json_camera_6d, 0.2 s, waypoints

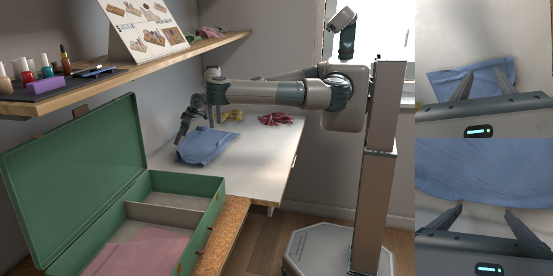R -161 2 1883, -40 80 46, -25 38 -89, 125. L 43 -74 1635, 7 92 38, -52 36 -78, 61. Base. Camera 738, -7 -92 -38
{"right": {"position": [-0.161, 0.002, 1.883], "rotation": [0.883, 0.467, -0.047, -0.251, 0.385, -0.888], "gripper": 0.125}, "left": {"position": [0.043, -0.074, 1.635], "rotation": [0.852, 0.143, -0.503, -0.518, 0.358, -0.777], "gripper": 0.061}, "base": [0.000, 0.000, 0.000]}

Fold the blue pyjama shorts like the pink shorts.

{"right": {"position": [-0.129, -0.031, 1.870], "rotation": [0.883, 0.467, -0.051, -0.253, 0.381, -0.889], "gripper": 0.125}, "left": {"position": [0.043, -0.075, 1.636], "rotation": [0.855, 0.141, -0.499, -0.514, 0.354, -0.781], "gripper": 0.061}, "base": [0.000, 0.000, 0.000]}
